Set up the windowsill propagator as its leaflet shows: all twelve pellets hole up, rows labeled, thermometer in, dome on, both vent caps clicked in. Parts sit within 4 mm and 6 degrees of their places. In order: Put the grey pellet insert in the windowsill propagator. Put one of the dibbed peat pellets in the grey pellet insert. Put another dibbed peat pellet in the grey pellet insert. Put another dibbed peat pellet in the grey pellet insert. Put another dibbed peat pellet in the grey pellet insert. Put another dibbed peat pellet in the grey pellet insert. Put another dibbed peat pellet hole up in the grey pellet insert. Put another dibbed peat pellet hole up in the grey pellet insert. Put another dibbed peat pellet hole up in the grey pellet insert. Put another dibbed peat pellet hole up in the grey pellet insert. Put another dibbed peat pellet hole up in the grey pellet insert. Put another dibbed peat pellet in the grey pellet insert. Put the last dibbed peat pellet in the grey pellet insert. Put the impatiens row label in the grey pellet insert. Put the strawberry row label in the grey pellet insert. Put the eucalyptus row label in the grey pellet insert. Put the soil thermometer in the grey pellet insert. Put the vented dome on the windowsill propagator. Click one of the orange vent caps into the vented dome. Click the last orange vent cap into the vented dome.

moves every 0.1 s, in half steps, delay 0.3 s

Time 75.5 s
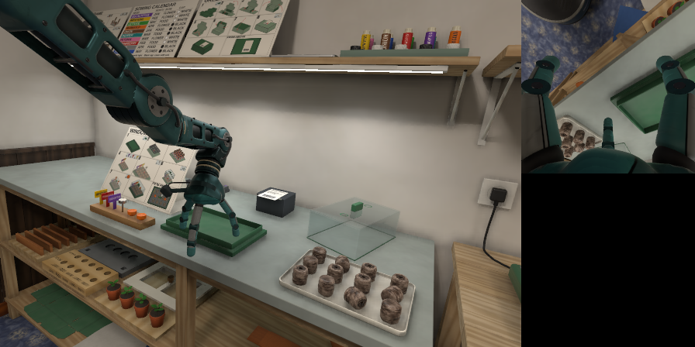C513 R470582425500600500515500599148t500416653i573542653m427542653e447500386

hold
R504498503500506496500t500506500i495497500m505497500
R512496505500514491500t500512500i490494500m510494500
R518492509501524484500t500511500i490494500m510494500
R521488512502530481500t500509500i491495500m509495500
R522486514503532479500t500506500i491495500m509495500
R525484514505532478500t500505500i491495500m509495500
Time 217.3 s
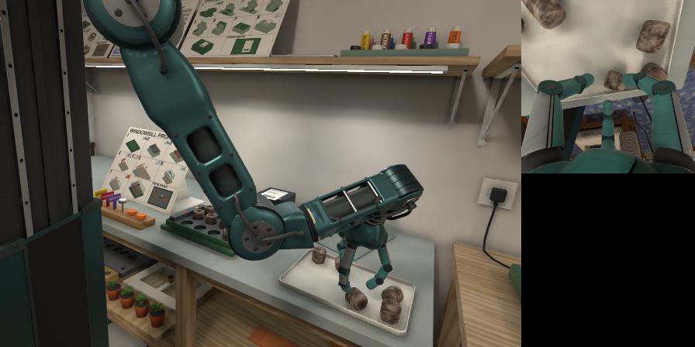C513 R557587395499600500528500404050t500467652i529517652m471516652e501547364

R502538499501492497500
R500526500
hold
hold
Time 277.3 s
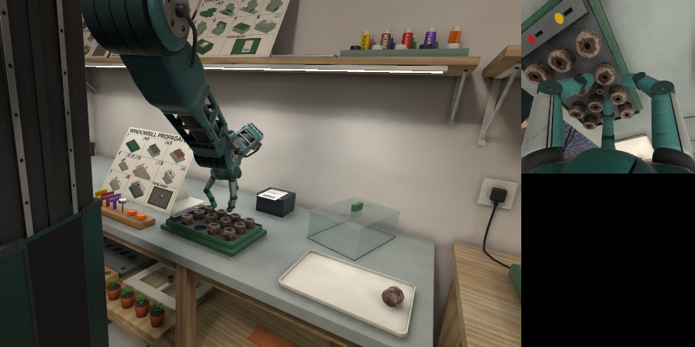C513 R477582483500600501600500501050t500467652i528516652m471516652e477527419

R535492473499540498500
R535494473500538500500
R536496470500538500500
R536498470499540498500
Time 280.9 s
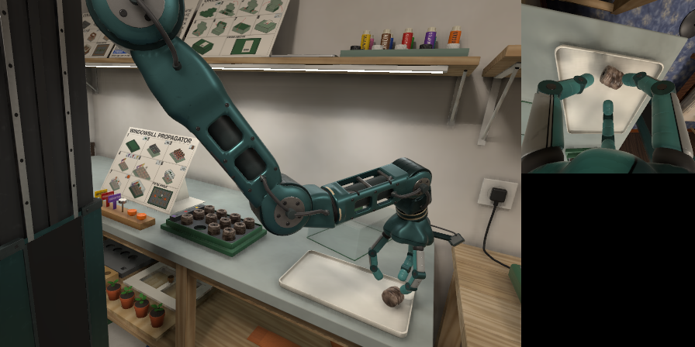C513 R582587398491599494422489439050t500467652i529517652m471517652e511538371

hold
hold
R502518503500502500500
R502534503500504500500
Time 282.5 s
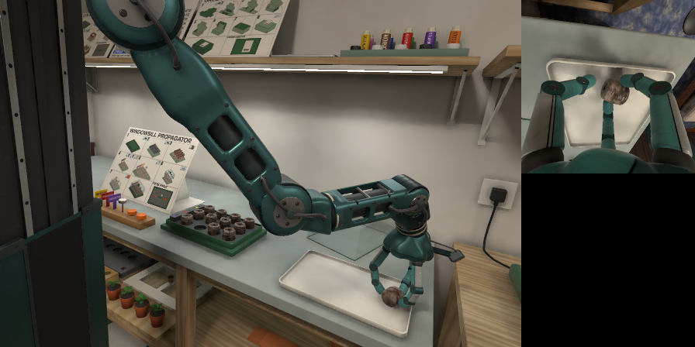C513 R583596398492599494420490441042t500470652i525515653m475515652e511539371

Rt500503500m504498499
Rt500501500i496498499
Rt500501500
Rm504498499
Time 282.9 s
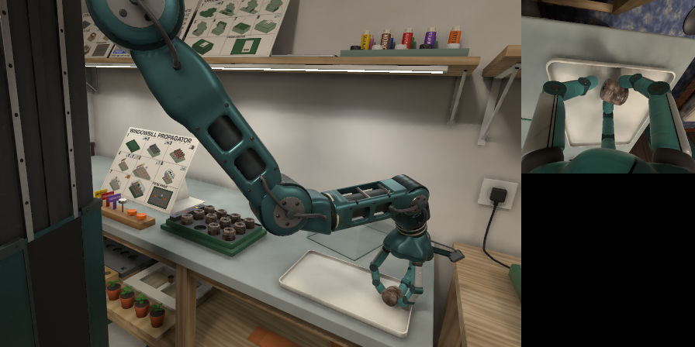C513 R583596398492599494420490441038t500473651i523514652m476514652e511539371

hold
hold
hold
hold
hold
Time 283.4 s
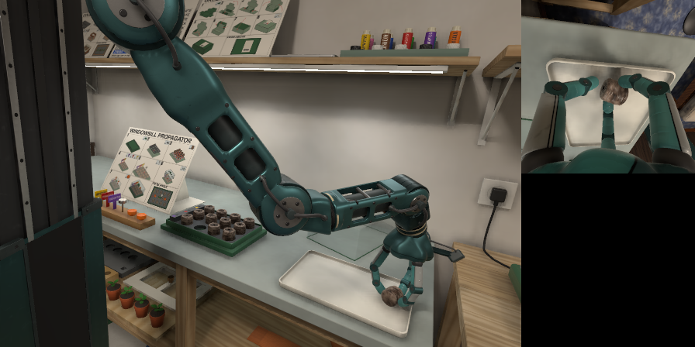C513 R583596398492599494420490441037t500475652i523513652m476514652e511539371

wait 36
R497494499503500494500
R497488499510500485500
R496486498518500478500
R496488498522498474500
R495492496522496471500
R496496498523496468500
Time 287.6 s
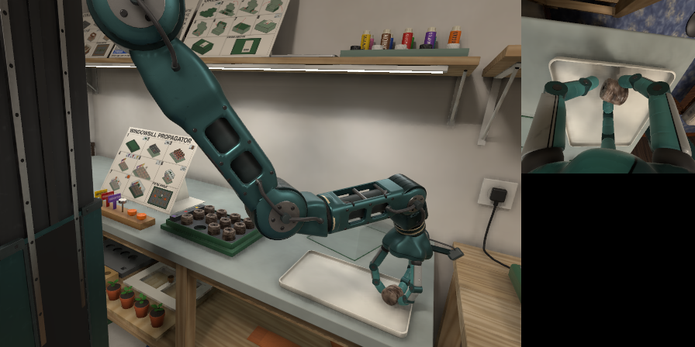C513 R583595398496600497419495441037t500475652i523513652m476514652e508541370

R497498499523496468500
R496500498524494470500
R496500498524494470500
R496500498526496469500
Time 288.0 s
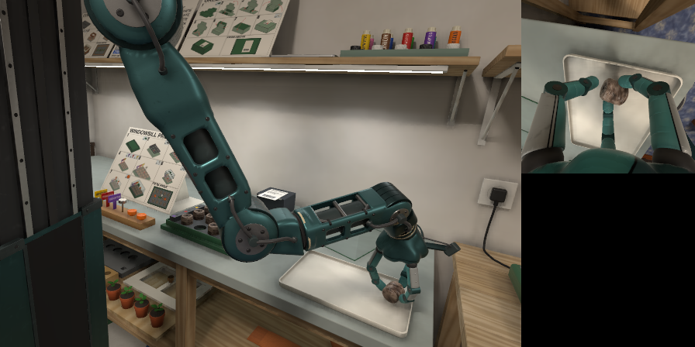C513 R583592398517598513422521441037t500475652i523513652m476514652e496549364

R496500498526496469500
R496502498526494469500
R496502498525494472500
R496502498527496471500
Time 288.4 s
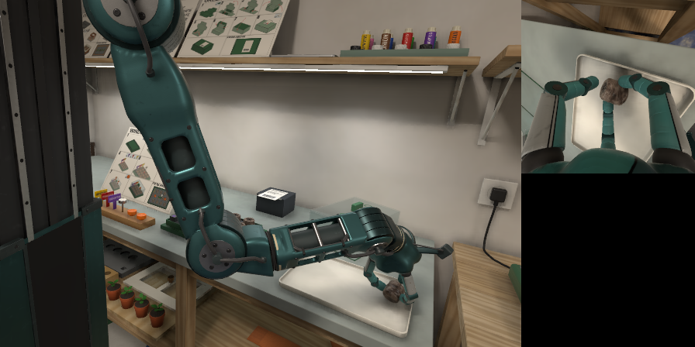C513 R583592398537588530432547444037t500475652i523513652m476514652e485554360

R499502498527496471500
R496504498527496471500
R499500498525496472500
R498500497521496476500
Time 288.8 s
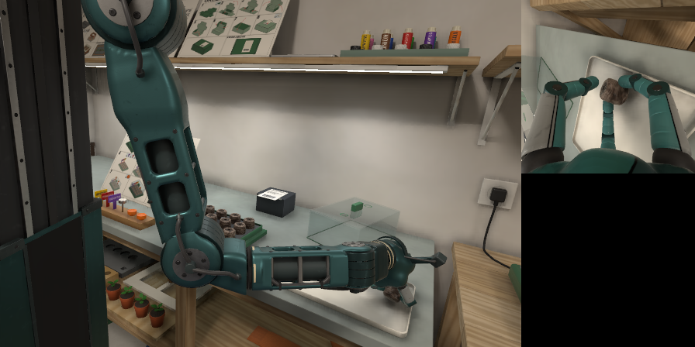C513 R583592398552572547446570453037t500475652i523513652m476514652e478556357

R495504491513498483500
R490508487507500492500
R491508492502500496500t500499500i498499499m502499499
Rt500497501i501500500m499500500
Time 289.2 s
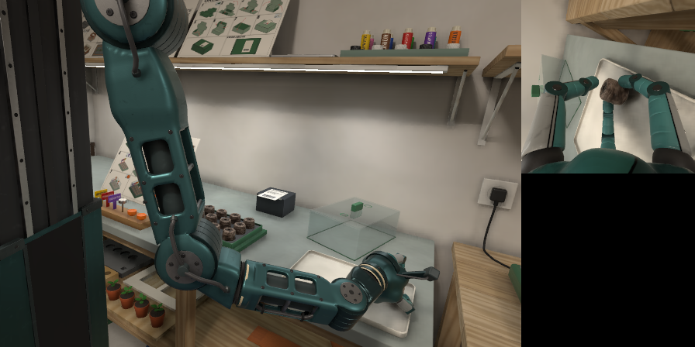C513 R582592398562552559462586465037t500475652i523513652m476514652e477556356

Rt500496501i502501500m498501500
Ri502501501
Ri502501500
Rt500499500
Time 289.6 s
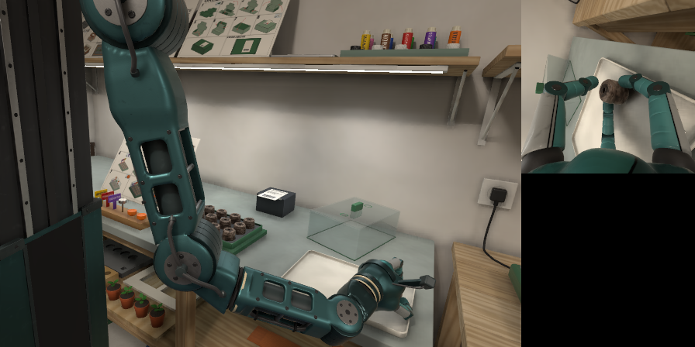C513 R581593396564547560466588468037t500474652i524514652m476514652e477556355

hold
hold
R500500500494500506500t500497500i503502500m498501500
R501498502489498513500i504502500
R502496503481498520500i504502501
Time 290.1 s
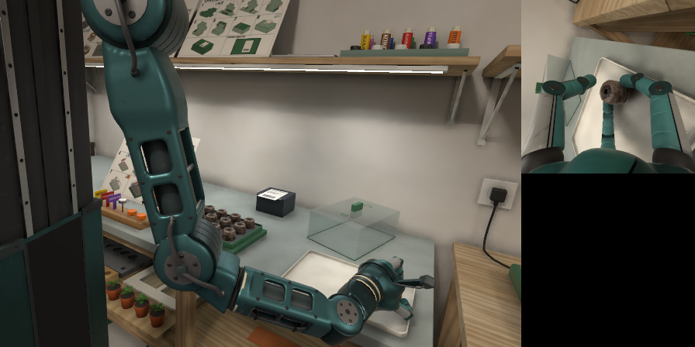C513 R581593396564547560466588468043t500470652i525515652m474515652e477556355

R503494505477500525500i503502501m499501500
R505494504474500527500i501500500
R505494501474500527500i499500500
R504494502473500529500
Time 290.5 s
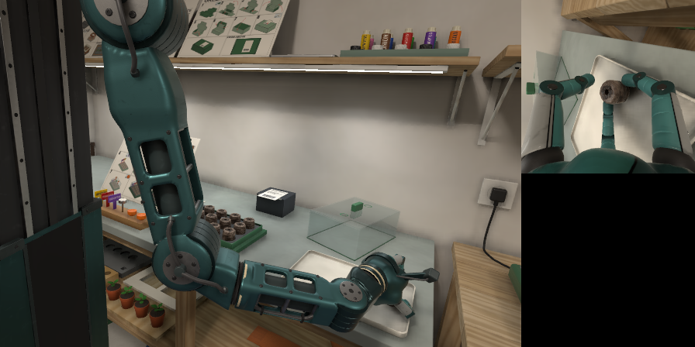C513 R581593396558559556457581459048t500468652i529517652m473516652e476556356

R504494502473502529500
R503496501473502529500
R503498501473500529500
R501498502473500529500
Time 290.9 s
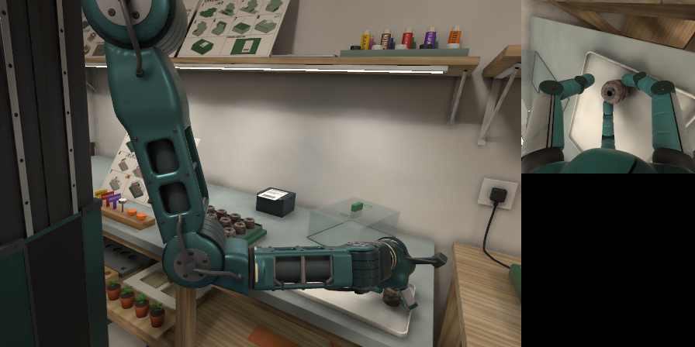C513 R581592397545579543443562446049t500467652i529516653m472516652e479555357

R500498500471502530500
R500498500471502530500
R502498499472500528500
R502500499476498526500
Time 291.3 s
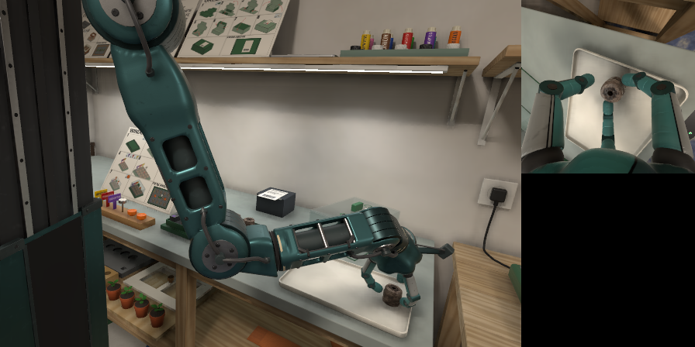C513 R581592397530591529434541437049t500467652i528516653m472516652e488553359

R500500500477500525500
R500500500481500520500
R498498501486500512500
hold
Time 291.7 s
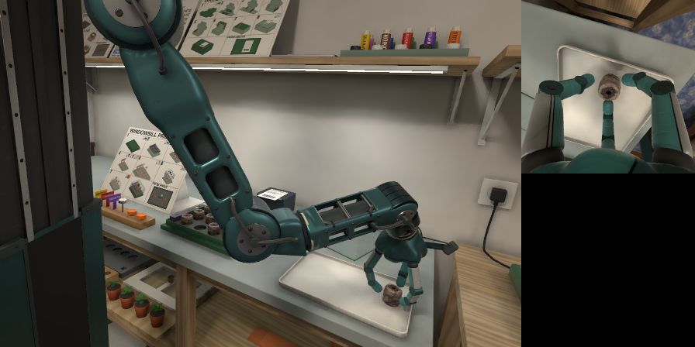C513 R581592396508599508428511432049t500467652i528516653m472516652e499548364

R500498500499500503500
hold
R500500500500500500500
hold
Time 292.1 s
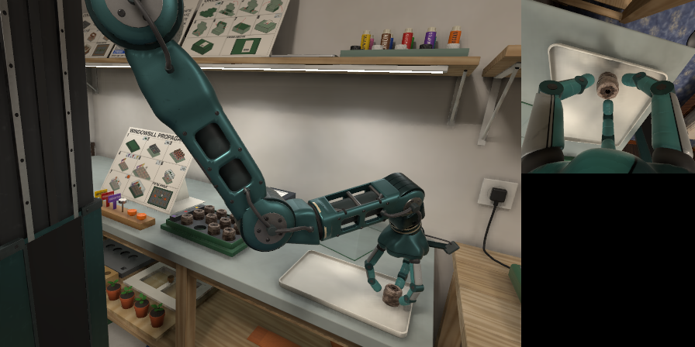C513 R581592396500600500427500431049t500467652i528516653m472516652e504544367

R500500500
hold
hold
R500500500
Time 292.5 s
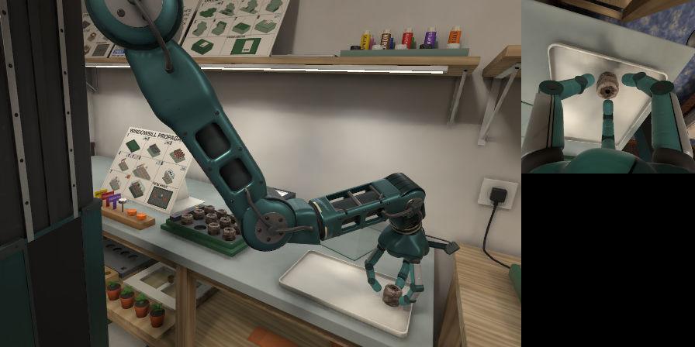C513 R581592396500600500427500431049t500467652i528516653m472516652e504544367

R499500503t500503500i497498500m502499500
Rt500508500i492496500m507496500
Rt500501500i498499500m501499500
Rt500505498i494496497m506496498
Rt500504500i497498500m503498500
Rt500504500i496498500
Rt500503501m502499501
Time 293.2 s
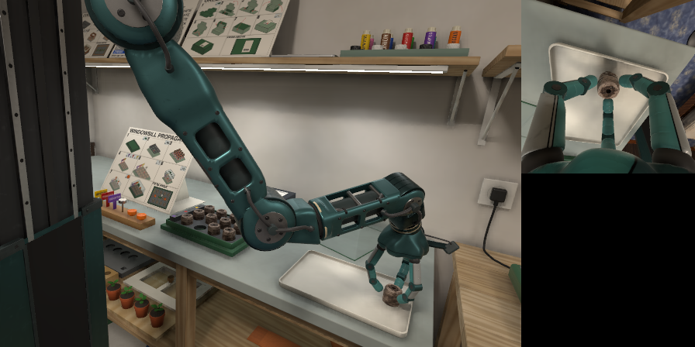C513 R581592396500600500427500431039t500473652i524514653m476514652e505544367

Rt500501500i499500500m501500500
Rt500504499i495497498m505497498
Rt500507497i491495496m509495496
hold
Rt500508497i490494496m509495496
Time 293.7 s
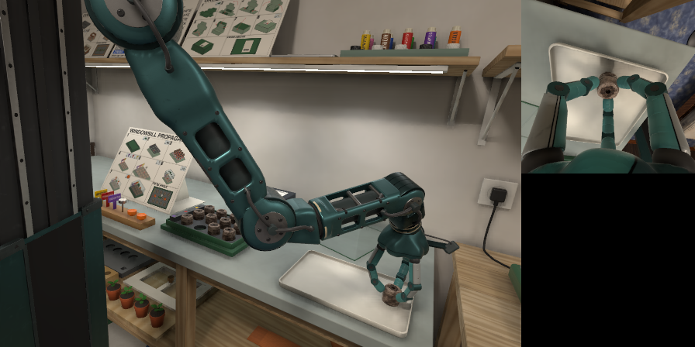C513 R581592396500600500427500431031t500476652i520512652m479512652e505544367

hold
Ri491495496
hold
R498498501
R486484508500496500500
R467470519500494500500
R437468534500488500500
R414474547500482500500
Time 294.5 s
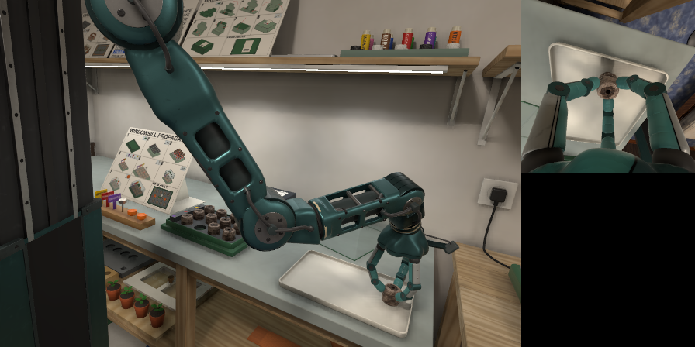C513 R580592396500600500427500431029t500477652i520511652m480512652e504544367

R400480555500478500500t500508497i490494496m510494496
R398480556498476501500
R397482557499474503500i490494495
R399482558501474502500
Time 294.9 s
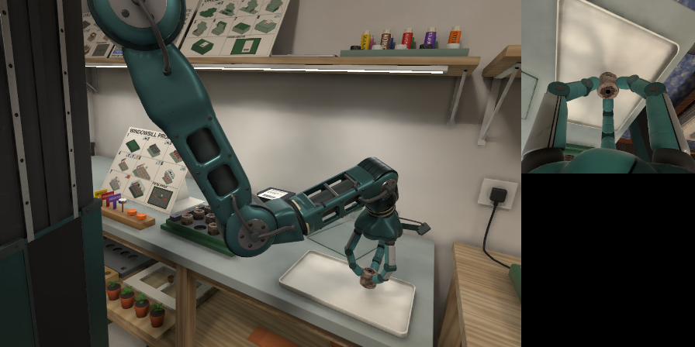C513 R566586404501600500435501424029t500477652i520511652m480512652e497548368

R399482558501472502500
R397482557501470502500
R397482557499468503500
R398482556499468503500
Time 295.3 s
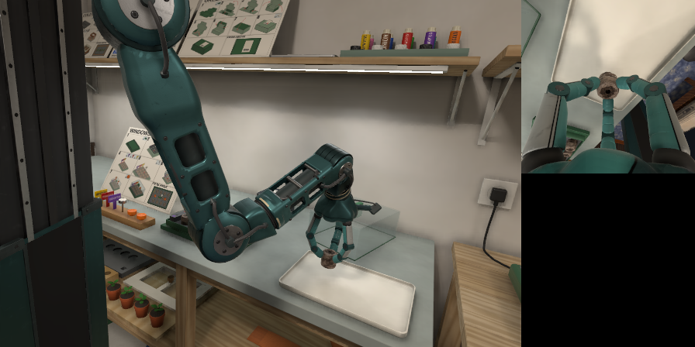C513 R546582416501600500449500414029t500477652i519511652m480512652e486552370

R401482557501468502500
R401482557501466502500
R399482558501466502500
R399480558501466502500
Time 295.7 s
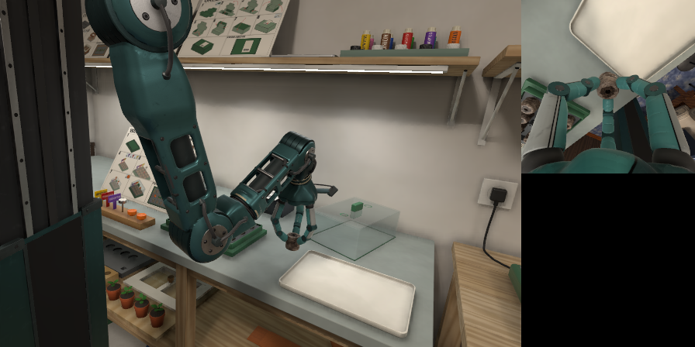C513 R524578427501600499470500405029t500477652i519511652m480512652e478554372

R398482556501466502500
R398482556501466502500
R398486556499466503500
R399490558499466503500
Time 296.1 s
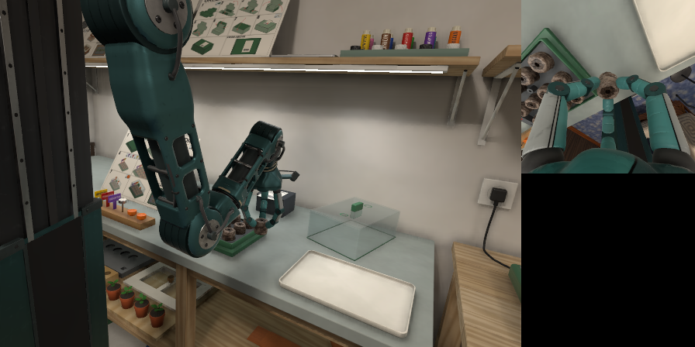C513 R503574439501600500494500400029t500477652i519511652m480512652e473554375

R399498558501466502500
R401510557501468502500
R405528552501472502500
R414542547501476502500
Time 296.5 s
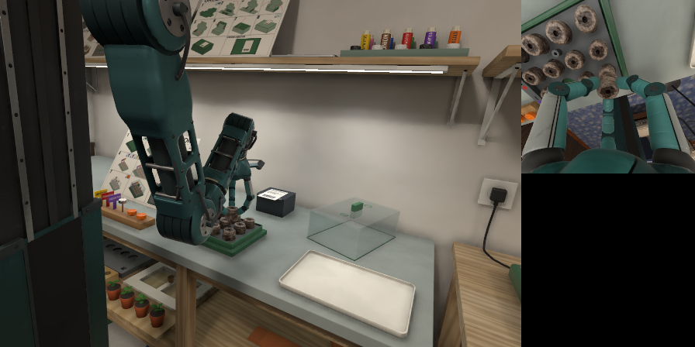C513 R482572451500600499518499402029t500477652i519511652m480512652e469553382

R440550532503482501500
R467546519503490501500
R488530507
R498512501
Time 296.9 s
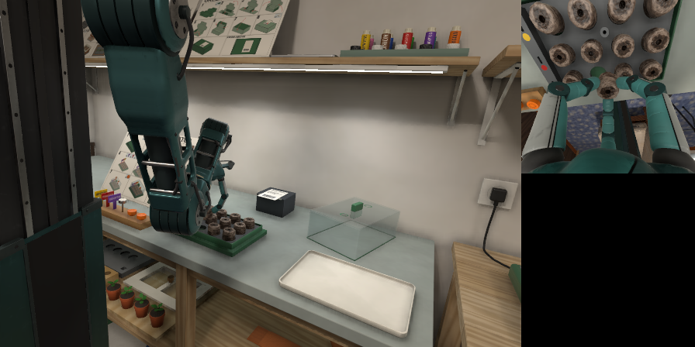C513 R463578461500600499537499407029t500477652i519511652m480512652e464551387

hold
hold
hold
R500510500
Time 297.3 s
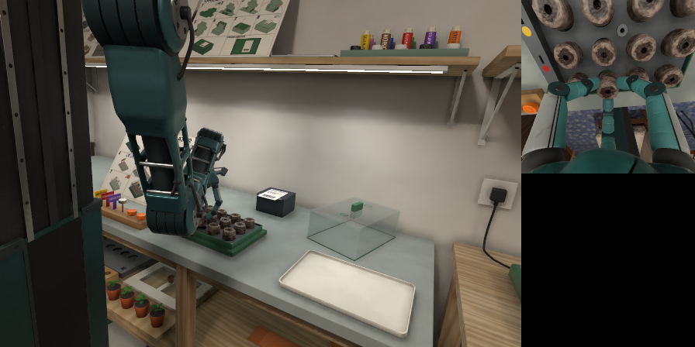C513 R461584463500600500540500408029t500477652i519511652m480512652e462552386

R499520498
R499524498
R499522498t500507498i493495497m507495497
R499516498t500502499i497498499m502498499
Rt500499500i501500500m499500500
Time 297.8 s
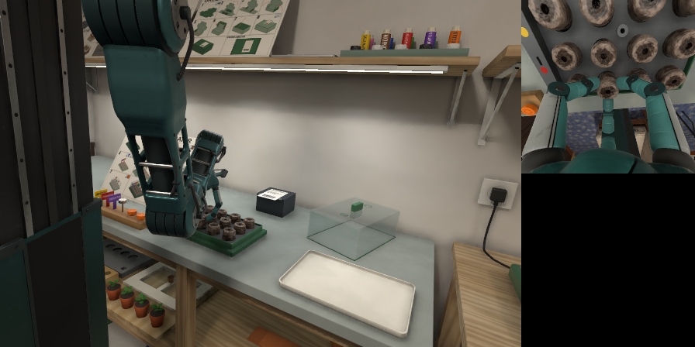C513 R461586463500600500540500408029t500477652i519511652m480512652e462552385

R500500500i501501500m499501500
Rt500498500i502501500m498501500
Rt500498500i502501500m498501500
Rt500497500i502501500m498501500
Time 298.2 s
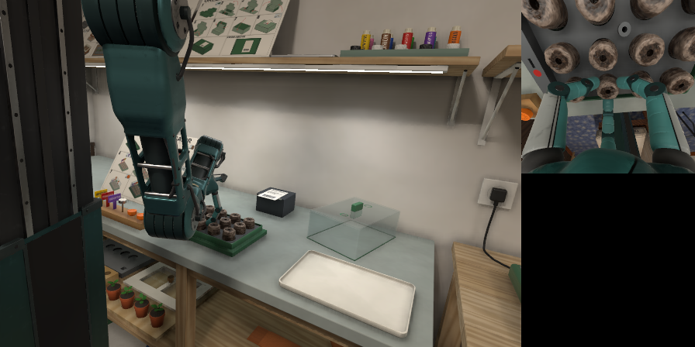C513 R460589463500600500540500408032t500476652i521512652m479512652e462553384

Ri502501500m498501500
Rt500498500i502501500
hold
Rm499501500
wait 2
R498478501t500505500i496498500m504498500
R493460504500498500500
R476454514500492500500
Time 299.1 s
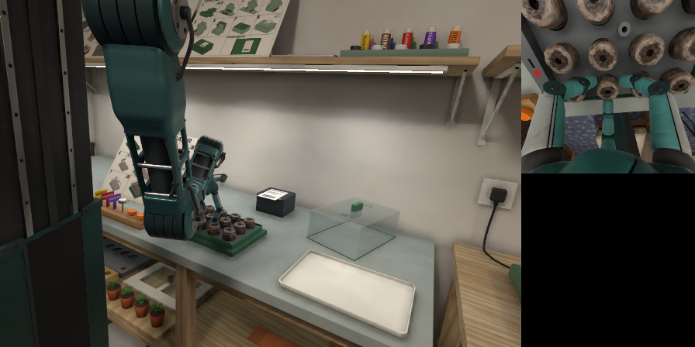C513 R461589463500600500540500408040t500472652i524514652m476514652e462553384

R457460522500488500500t500504500i496498500m504498500
R457468525500488500500m504498500
R465478520498492501500t500503499i496498499m504498499
R481488511498496501500t500501500i499499500m501499500
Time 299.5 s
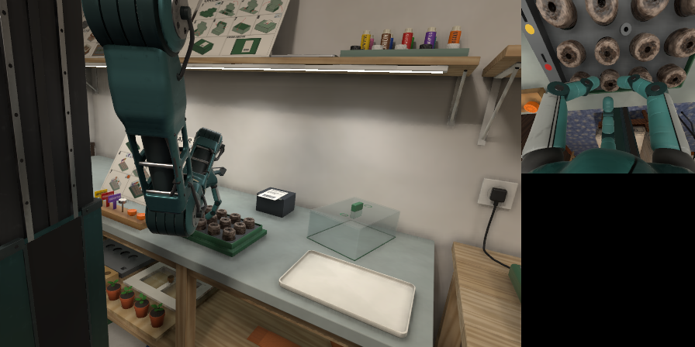C513 R459582464500600500542500409032t500476652i521512652m479512652e462552387

R492494502t500502499i498499499m502499499
Rt500504499i494497498m506497498
Rt500501500i499499500m501500500
Rt500503499i496498498m504498498 B499500500
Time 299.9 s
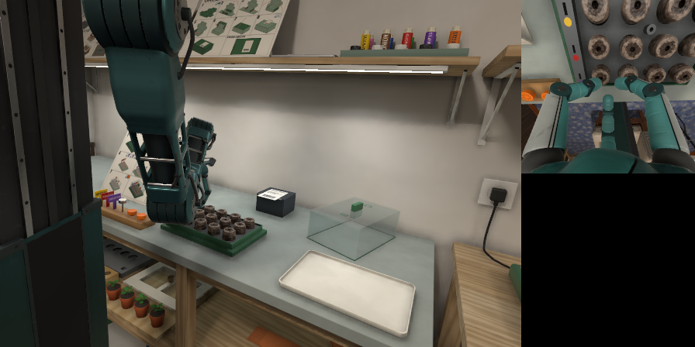C513 R451577468500600500547500412024t500480652i518510652m482510652e460549393

Rt500498502i503502502m497502502 B492500500
Rt500498501 B479500500
B463500500
B451500499
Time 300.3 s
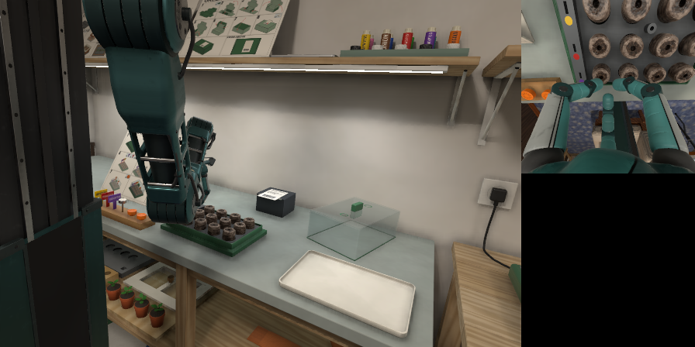C513 R451577468500600500547500412018t500482651i515508651m485509651e459549393

B442500499
B438500499
B439500499
B445500499
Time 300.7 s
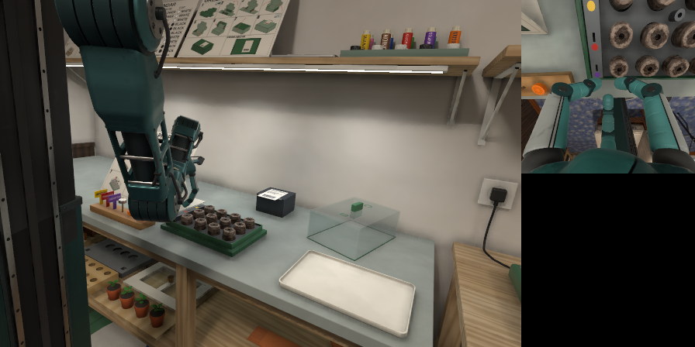C513 R442577469499600500547500412023t500480652i517510653m483510653e446549395

B455500500
B468500500
B483500500
hold
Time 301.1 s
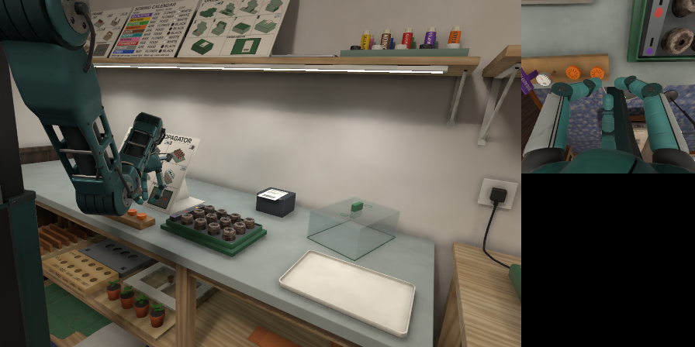C513 R416577472500600500547500412024t500480652i517510653m483510653e422549397

hold
hold
hold
hold
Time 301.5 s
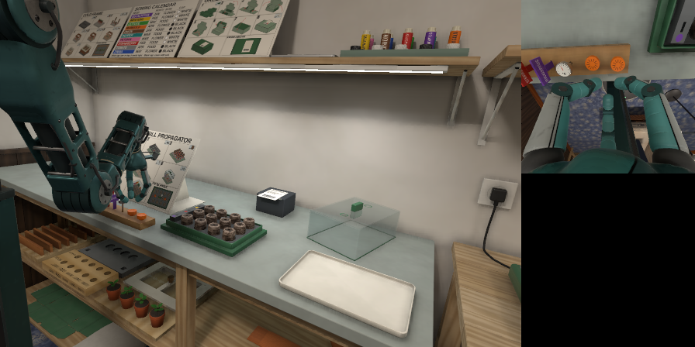C513 R404577473500600500547500412024t500480652i517510653m483510653e413549398

hold
hold
hold
hold
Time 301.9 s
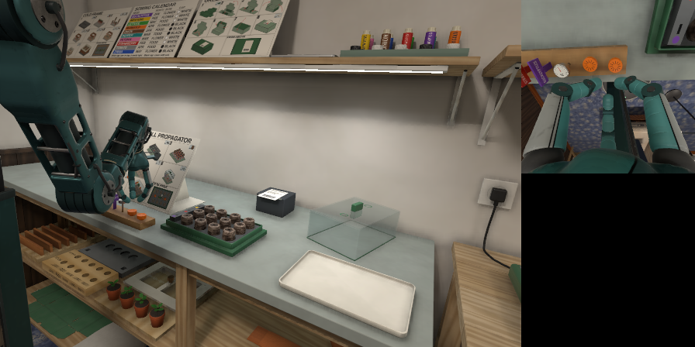C513 R405577473500600500547500412024t500480652i517510653m483510653e413549398

hold
R484490512500494500500
R467484523500486500500
R447486540500478500500
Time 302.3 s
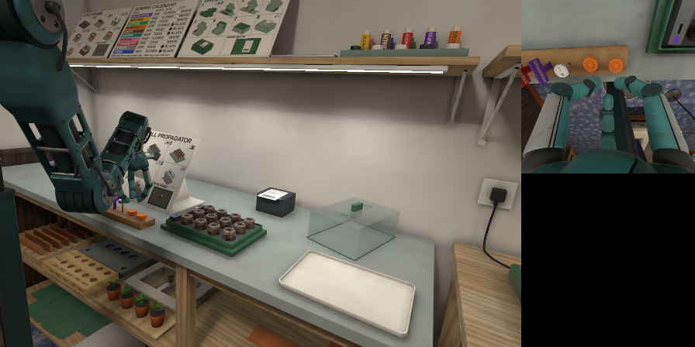C513 R405577473500600500547500412024t500480652i517510653m483510653e413549398

R432496551500472500500
R421498559500468500500
R419498560500466500500
R418498561503466501500
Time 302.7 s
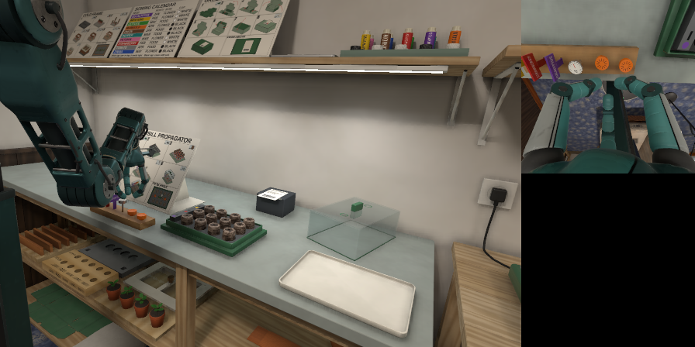C513 R399575477500600499555500416024t500480652i517510653m483510653e411546403

R419500560503466501500
R422500557503466501500
R427500554501470502500
R447510540501478502500
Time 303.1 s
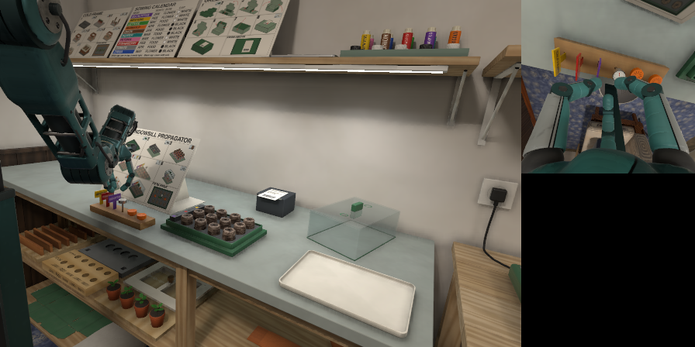C513 R382575490500600499573499432024t500480652i517510653m483510653e405537416

R468518525501486502500
R487518510
R497506502503498501500
hold
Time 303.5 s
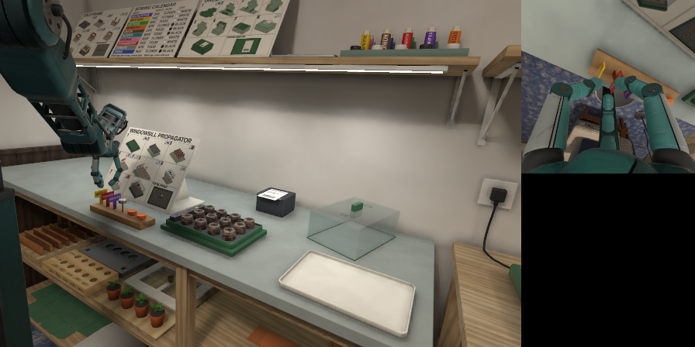C513 R368576500501600499586499448024t500480652i517510653m483510653e398523427

hold
R500500500
hold
hold
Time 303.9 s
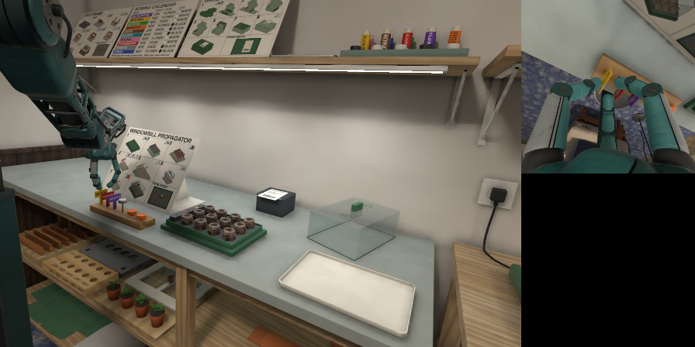C513 R366578501500600500587500451024t500480652i517510653m483510653e397522429

hold
R496510500
R492522498t500503500i497498500m503498500
R492530498500498500500t500502500i497499499m502499499
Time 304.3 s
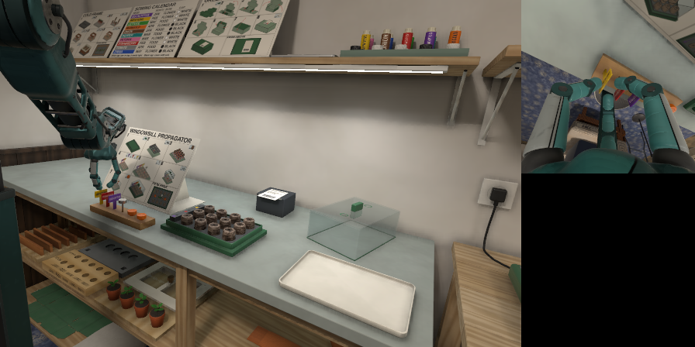C513 R366578502500600500587500451024t500480652i517510653m483510653e397522428

R497530499t500505498i493496497m507496497
R500518500t500501500i499500500m501500500
Rt500503499i497498499m504498499
R500500500t500500501i501500501m499501501
